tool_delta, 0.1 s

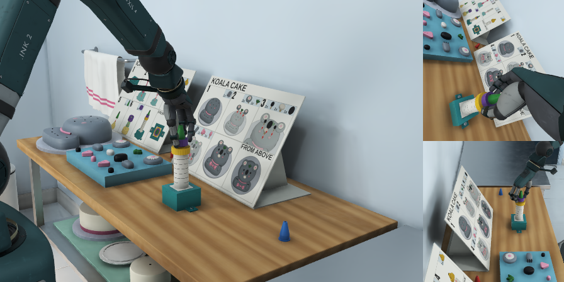R -71 317 1168, 8 100 -2, 34 0 94, 39, tips 14 20 125, 21 74 125, 4 73 125. Base. Camera 1285, 0 27 96, 100 -1 0

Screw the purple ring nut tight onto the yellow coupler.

R502499499491471462499t501500500i500501500m500500500 B500500500
